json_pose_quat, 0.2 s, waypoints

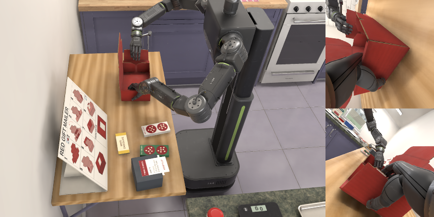R 467 -163 72, 5 49 -87, 9 87 49, 62, tips 12 0 104, 18 74 105, 3 74 105, -11 75 102, -23 75 92. L 512 108 21, 51 6 -86, -2 100 5, 5, tips 11 -32 102, 18 -49 103, 4 -50 103, -11 -51 102, -23 -52 92. Base. Camera 564 1305 1200, -12 -68 -72, -99 12 5
{"right": {"position": [0.467, -0.163, 0.072], "rotation": [0.014, 0.052, 0.966, 0.253], "gripper": 0.062, "thumb": [0.012, 0.000, 0.104], "index": [0.018, 0.074, 0.105], "middle": [0.003, 0.074, 0.105], "ring": [-0.011, 0.075, 0.102], "little": [-0.023, 0.075, 0.092]}, "left": {"position": [0.512, 0.108, 0.021], "rotation": [0.267, -0.002, 0.963, 0.028], "gripper": 0.005, "thumb": [0.011, -0.032, 0.102], "index": [0.018, -0.049, 0.103], "middle": [0.004, -0.050, 0.103], "ring": [-0.011, -0.051, 0.102], "little": [-0.023, -0.052, 0.092]}, "base": [0.000, 0.000, 0.000]}

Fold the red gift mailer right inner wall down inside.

{"right": {"position": [0.468, -0.140, 0.096], "rotation": [0.013, 0.051, 0.965, 0.257], "gripper": 0.043, "thumb": [0.013, 0.013, 0.104], "little": [-0.023, 0.075, 0.091]}, "left": {"position": [0.511, 0.107, 0.016], "rotation": [0.265, -0.002, 0.964, 0.028], "gripper": 0.000, "thumb": [0.018, -0.053, 0.093], "index": [0.017, -0.041, 0.100], "middle": [0.004, -0.046, 0.102], "ring": [-0.010, -0.047, 0.101]}}
